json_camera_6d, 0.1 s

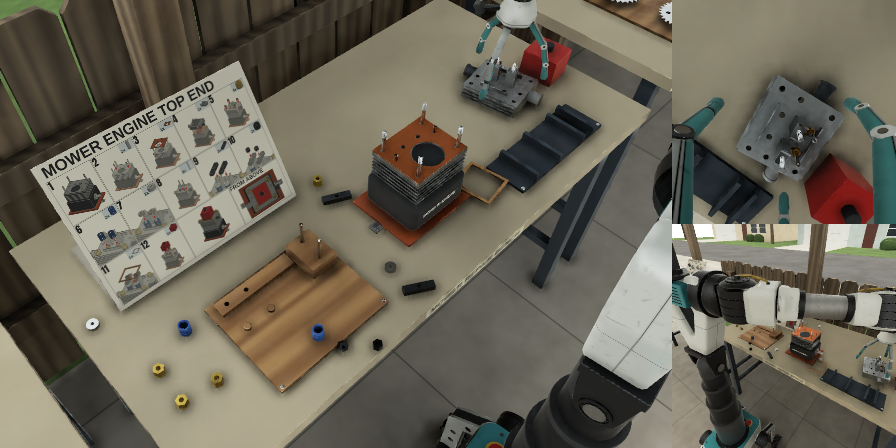R 388 -354 1495, 0 62 79, 58 -64 50, 175, tips 0 -97 200, 84 48 200, -84 48 200. Base. Camera 1024, 0 -62 -79
{"arm": {"position": [0.388, -0.354, 1.495], "rotation": [-0.812, -0.458, 0.362, 0.583, -0.639, 0.501], "gripper": 0.175, "thumb": [0.000, -0.097, 0.200], "index": [0.084, 0.048, 0.200], "middle": [-0.084, 0.048, 0.200]}, "base": [0.000, 0.000, 0.000]}

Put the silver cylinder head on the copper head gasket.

{"arm": {"position": [0.389, -0.336, 1.519], "rotation": [-0.812, -0.458, 0.361, 0.584, -0.639, 0.501], "gripper": 0.175, "thumb": [0.000, -0.097, 0.200], "index": [0.083, 0.048, 0.200], "middle": [-0.083, 0.048, 0.200]}, "base": [0.000, 0.000, 0.000]}
